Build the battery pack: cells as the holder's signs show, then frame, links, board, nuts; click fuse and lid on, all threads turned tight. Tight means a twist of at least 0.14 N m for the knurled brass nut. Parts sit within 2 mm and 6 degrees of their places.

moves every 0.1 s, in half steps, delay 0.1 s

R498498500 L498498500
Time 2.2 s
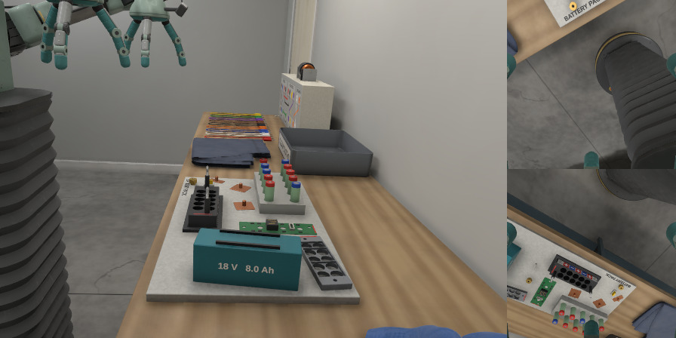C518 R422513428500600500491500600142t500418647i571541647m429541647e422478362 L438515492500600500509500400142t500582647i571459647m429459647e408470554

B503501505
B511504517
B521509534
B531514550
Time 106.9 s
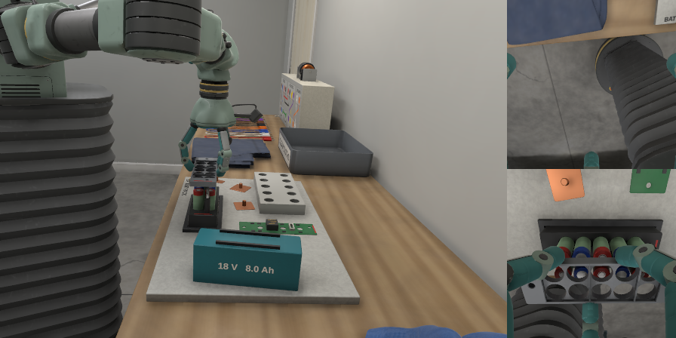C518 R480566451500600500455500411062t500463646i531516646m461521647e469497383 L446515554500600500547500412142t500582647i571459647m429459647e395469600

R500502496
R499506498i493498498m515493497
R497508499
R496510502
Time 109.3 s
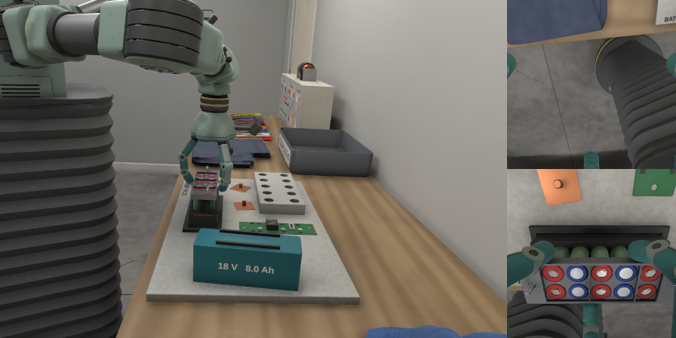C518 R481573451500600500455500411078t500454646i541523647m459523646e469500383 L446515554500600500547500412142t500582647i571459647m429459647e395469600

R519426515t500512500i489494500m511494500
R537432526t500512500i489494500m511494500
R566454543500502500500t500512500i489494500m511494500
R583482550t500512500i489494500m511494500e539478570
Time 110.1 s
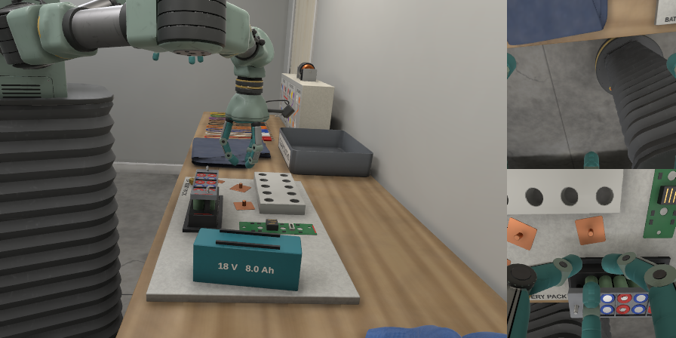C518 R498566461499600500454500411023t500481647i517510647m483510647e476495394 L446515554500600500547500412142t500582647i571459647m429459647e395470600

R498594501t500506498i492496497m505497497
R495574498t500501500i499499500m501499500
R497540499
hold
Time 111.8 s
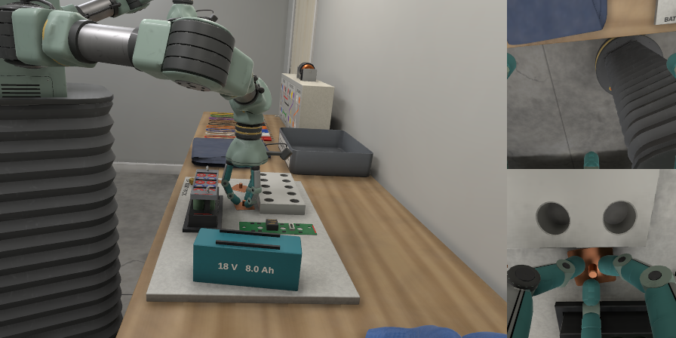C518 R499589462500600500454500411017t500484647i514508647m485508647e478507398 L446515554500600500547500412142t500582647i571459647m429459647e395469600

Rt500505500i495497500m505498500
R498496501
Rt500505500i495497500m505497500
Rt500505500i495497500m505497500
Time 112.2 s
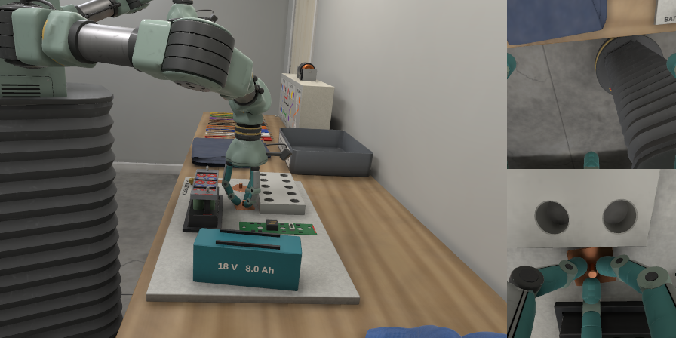C518 R499589462500600500454500411010t500488647i511506647m488507647e478507398 L446515554500600500547500412142t500582647i571459647m429459647e395469600

Rt500503500i499499500m505497500
Rt500503498i495497497m504498497
Rt500506496i491495494m508495494
Rt500509495i487493492m511493492
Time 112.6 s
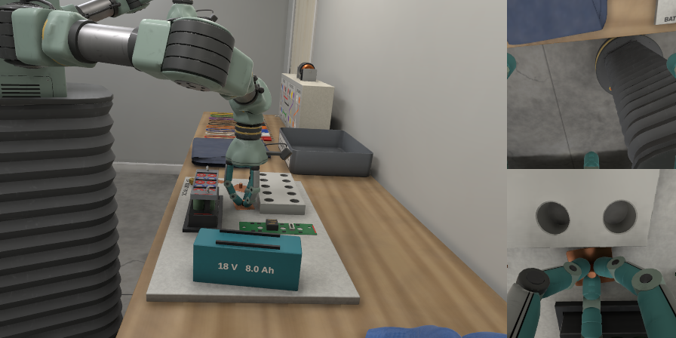C518 R499589462500600500454500411006t500489647i510505648m491506648e478507398 L446515554500600500547500412142t500582647i571459647m429459647e395469600

Rm511494493
hold
Ri489494493
hold
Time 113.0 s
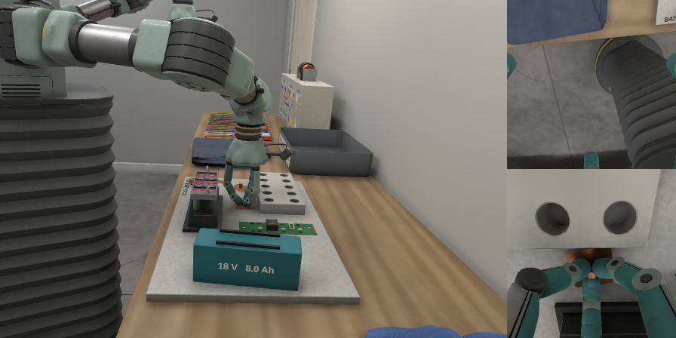C518 R499589462500600500454500411004t500490646i509505647m491505646e478507398 L446515554500600500547500412142t500582647i571459647m429459647e395469600

hold
R497470499
R496440500
R486408498500504500500
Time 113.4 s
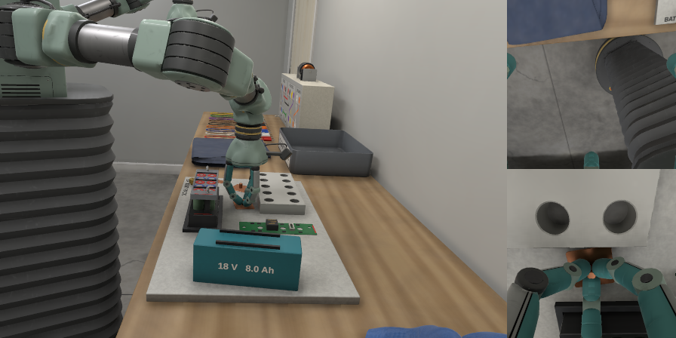C518 R499588462500600500453500411004t500490646i509505646m491505646e478507398 L446515554500600500547500412142t500582647i571459647m429459647e395469600

R467396496500508500500
R439398490500514500500
R416414484500516500500
R406442482498514501500
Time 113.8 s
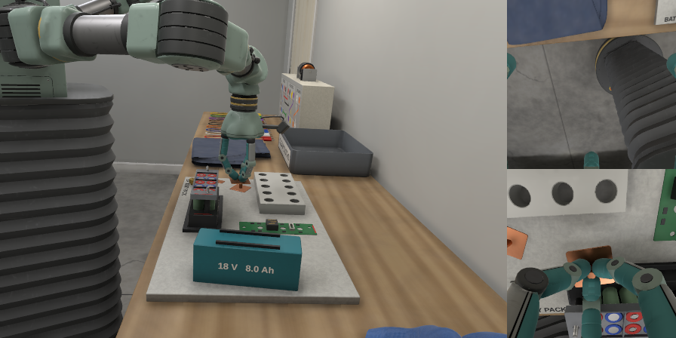C518 R494571461500600501450501414004t500490646i509505646m491505646e476499393 L446515554500600500547500412142t500582647i571459647m429459647e395469600

R411472484498512501500
R435504490498510501500
R462526495500508500500
R483526497
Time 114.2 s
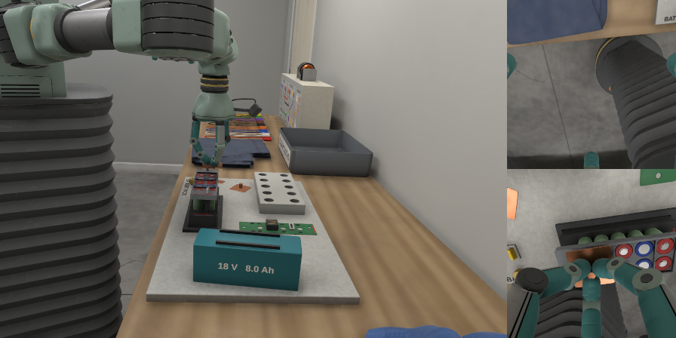C518 R479565458501600500443500418004t500490646i509505646m491505646e472497388 L446514554500600500547500412142t500582647i571459647m429459647e395469600

R493514499501502502500
hold
hold
hold
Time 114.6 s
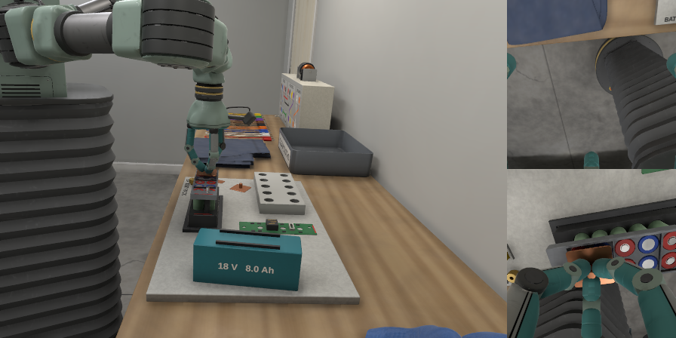C518 R477568457500600500441500419004t500490646i509505646m491505646e472499388 L446515554500600500547500412142t500582647i571459647m429459647e395469600

R496498500
R497502499
R497504499
R497506499
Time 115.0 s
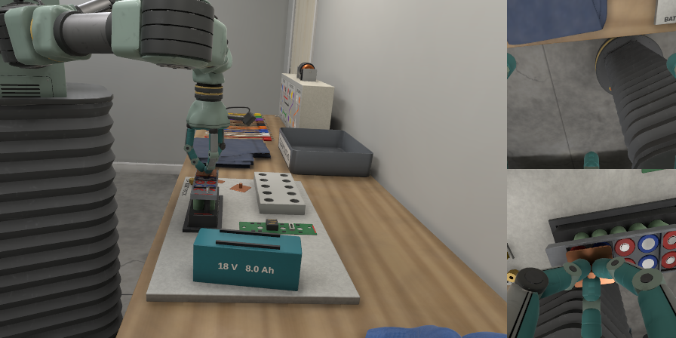C518 R477569457500600501441500419004t500490646i509505646m491505646e472499388 L446515554500600500547500412142t500582647i571459647m429459647e395469600

R497506499
R496506502t500506497i492495496m508496496
R496502502t500502499i497498499m503499499
Rt500499500i501500500m499500500
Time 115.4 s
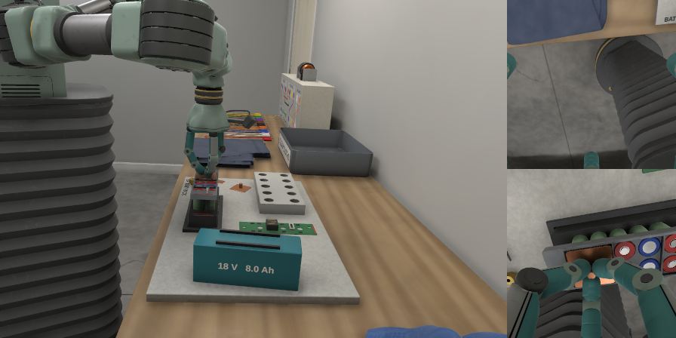C518 R477570457500600501441500419004t500490646i509505647m491505646e472500387 L446515554500600500547500412142t500582647i571459647m429459647e395469600

Rt500498500i502501500m498501500
Rt500497499i503502499m497501499
Rt500496499i503502499m497502499
Rt500497500m498501500
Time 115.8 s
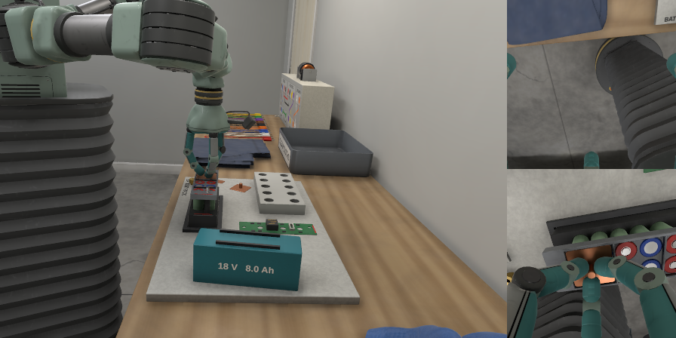C518 R477571457500600501441500419009t500488646i511506647m489506646e472500388 L446515554500600500547500412142t500582647i571459647m429459647e395469600

hold
R498496501t500499501m499501501
R498488501
R498478501
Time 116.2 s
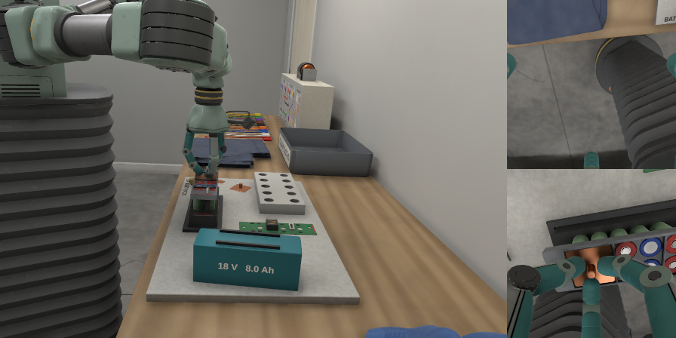C518 R477570457500600501441500419015t500484647i513507646m487508647e472500388 L446515554500600500547500412142t500582647i571459647m429459647e395469600

R496470500
R496468500e500480504
R496476500
hold
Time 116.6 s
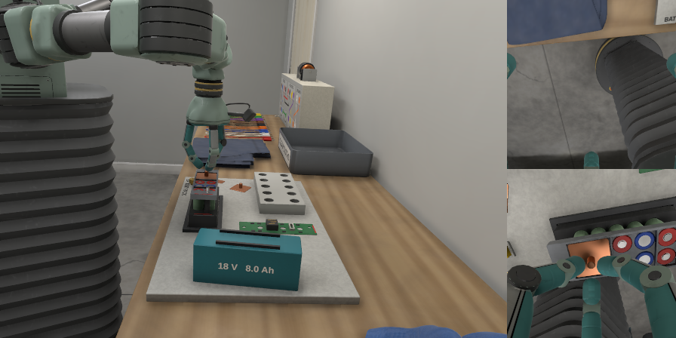C518 R477566457500600501441500419015t500484647i513507646m486508647e472498387 L446515554500600500547500412142t500582647i571459647m429459647e395469600

hold
R498498501
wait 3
R504490512t500499500i501501501m499500500
R511484526
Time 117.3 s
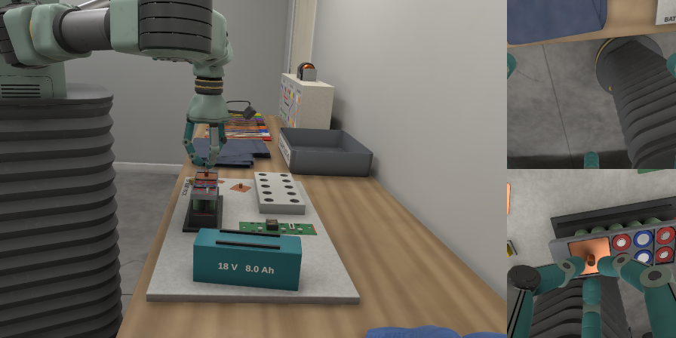C518 R477565457500600501441500419015t500484647i513507646m486508647e472497387 L446515554500600500547500412142t500582647i571459647m429459647e395469600

R524490548500498500500
R534506568
R544522583
R547530590
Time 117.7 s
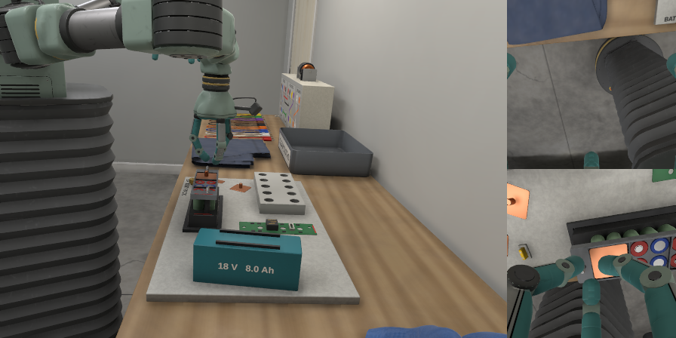C518 R481564464499600500442500419017t500483647i514508647m486508647e476496395 L446514554500600500547500412142t500582647i571459647m429459647e395469600

R548534592499498498500
R546538589
R543548582
R536558569
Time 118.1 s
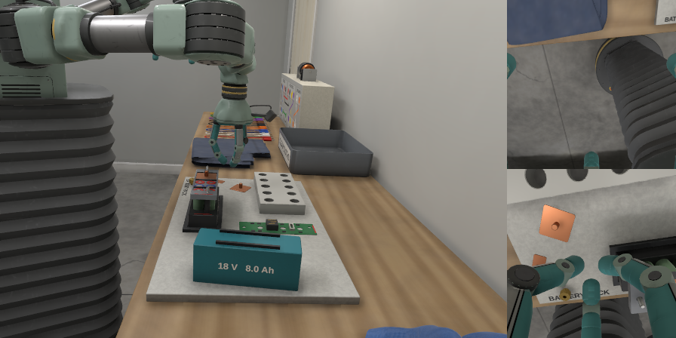C518 R490571481499600500442499418017t500483647i514508647m486508647e483499412 L446515554500600500547500412142t500582647i571459647m429459647e395469600

R523560547
R512550525502498499500
R503530510
R499512503
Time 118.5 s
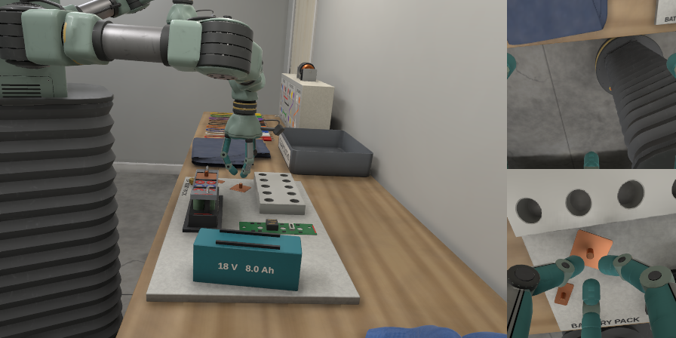C518 R496582491499600500443499418017t500483647i514508647m486508647e486505423 L446515554500600500547500412142t500582647i571459647m429459647e395469600

hold
hold
hold
R497506499
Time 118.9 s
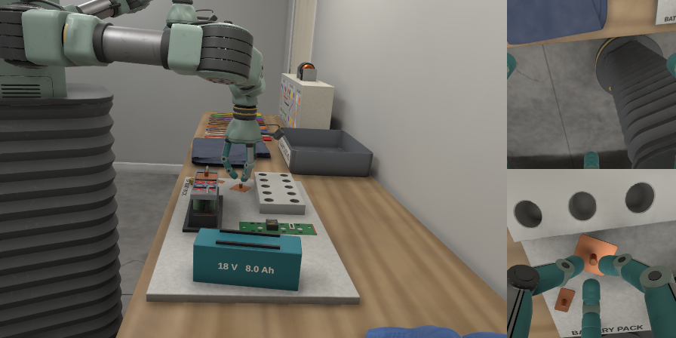C518 R496584491500600500443500418017t500483647i514508647m486508647e486507424 L446514554500600500547500412142t500582647i571459647m429459647e395469600

R497516499499502498500
R496524497
R497522499
R497516499
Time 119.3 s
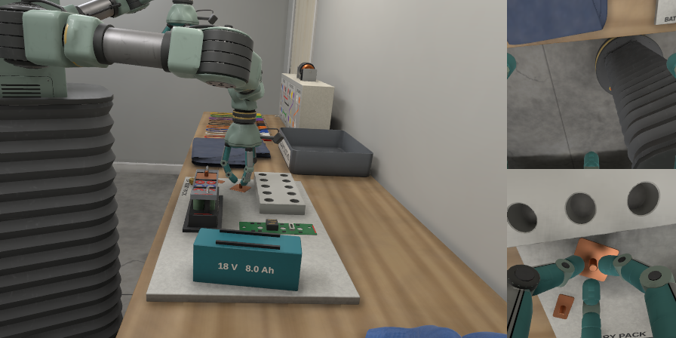C518 R496587491500600500442500418017t500483647i514508647m486508647e486508424 L446515554500600500547500412142t500582647i571459647m429459647e395469600

R498510501
hold
hold
hold
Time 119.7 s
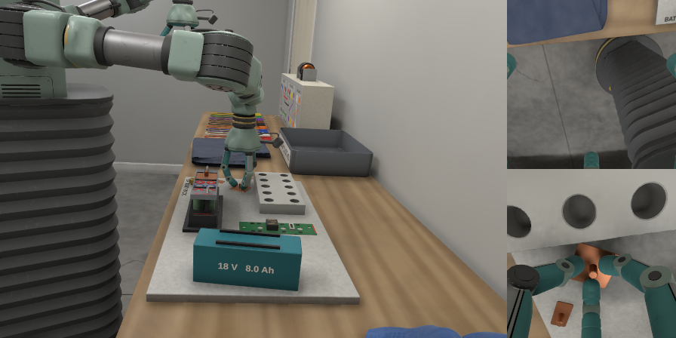C518 R496589491500600500442500418017t500483647i514508647m486508647e486510424 L446515554500600500547500412142t500582647i571459647m429459647e395469600

Rt500506500i495497500m505497500
hold
Rt500506500i494497500m505497500
Rt500506499i494497499m505497499
Rt500506499i498499499m501500499
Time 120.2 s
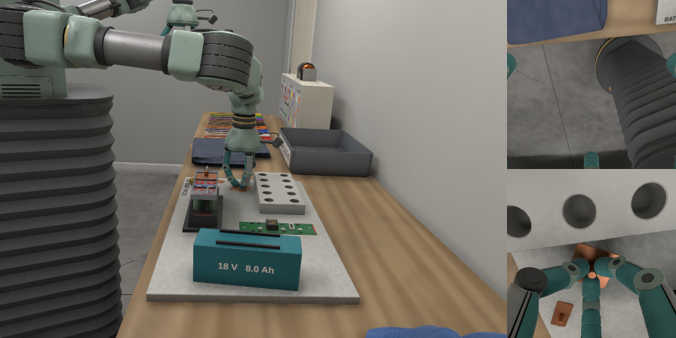C518 R496589491500600500442500418007t500489647i510506648m490506647e486510424 L446515554500600500547500412142t500582647i571459647m429459647e395469600

Rt500503498i495497497m505497497
Rt500506496i490494494m510495494
Rt500508495i487492492m513492492
Rm512493493
hold
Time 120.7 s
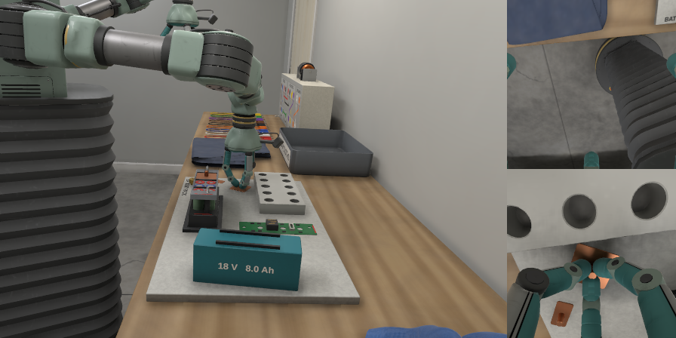C518 R496589491500600500442500418004t500491646i509505647m491505646e486510424 L446515554500600500547500412142t500582647i571459647m429459647e395469600

hold
R497470499
R496442497500498500500
R491416487500492500500
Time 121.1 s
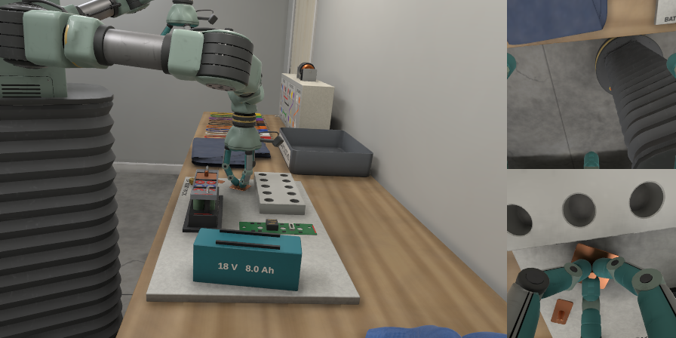C518 R496587491500600500442500418004t500491646i509505647m491505646e486509424 L446515554500600500547500412142t500582647i571459647m429459647e395469600

R483412466500482500500
R472420436500476500500
R462434410500472500500
R456450393500470500500
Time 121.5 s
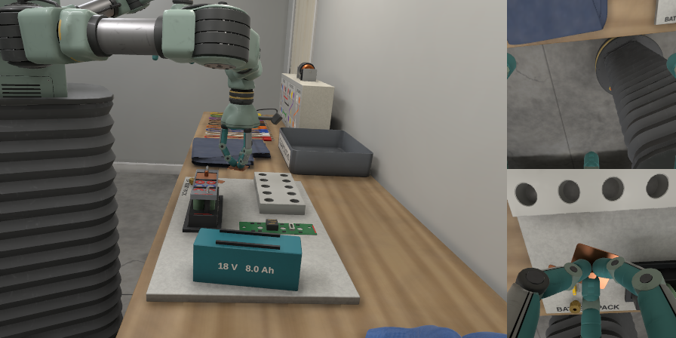C518 R493572484500600500452500412004t500491646i509505647m491505646e484500417 L446515554500600500547500412142t500582647i571459647m429459647e395469600

R453458387500468500500
R452464385498468501500
R452468385498470501500
R453480392498472501500
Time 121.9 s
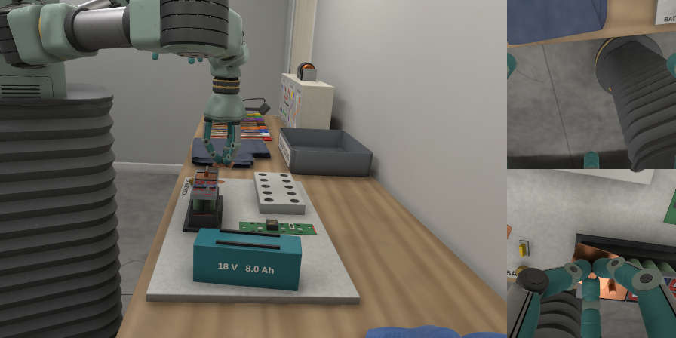C518 R485565463501600500470501405004t500491646i509505647m491505646e477495396 L446514554500600500547500412142t500582647i571459647m429459647e395469600

R457496405498474501500
R468518431499478503500
R482532460498482501500
R492528484i487494493m512495494
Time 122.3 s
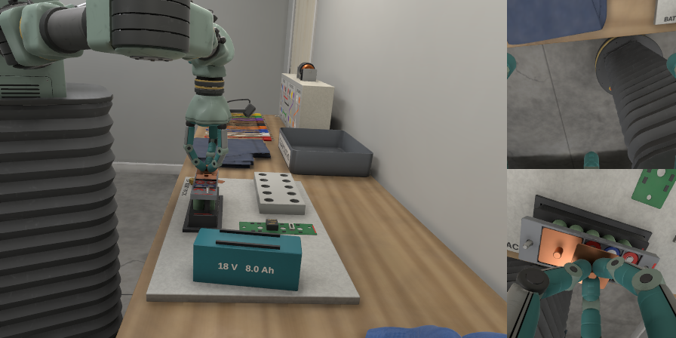C518 R478565447500600501486501401004t500491646i509505647m491505646e466497379 L446514554500600500547500412142t500582647i571459647m429459647e395470600

hold
R496500502500500500500
hold
hold
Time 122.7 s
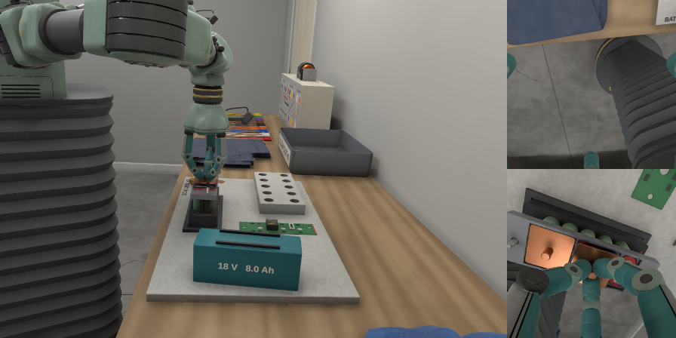C518 R478568446500600500489500401004t500491646i509505647m491505647e465498377 L446515554500600500547500412142t500582647i571459647m429459647e395470600

R497498499
R497502499
R497504499
R498506501
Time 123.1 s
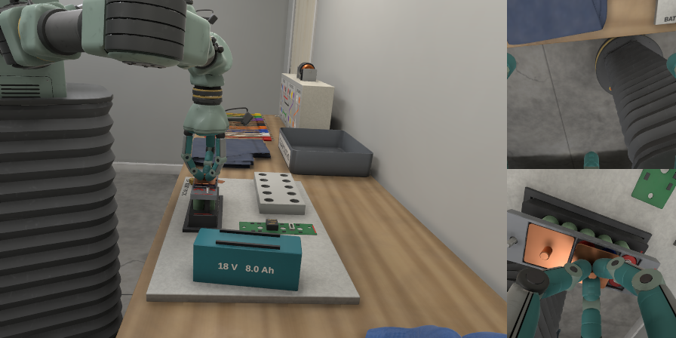C518 R478569445500600500489500401004t500491646i509505647m491505647e465499377 L446515554500600500547500412142t500582647i571459647m429459647e395470600

R498506501
R498506501t500506497i490495494m509496495
Rt500502499i497498498m503499498
Rt500499500i501500500m499500500
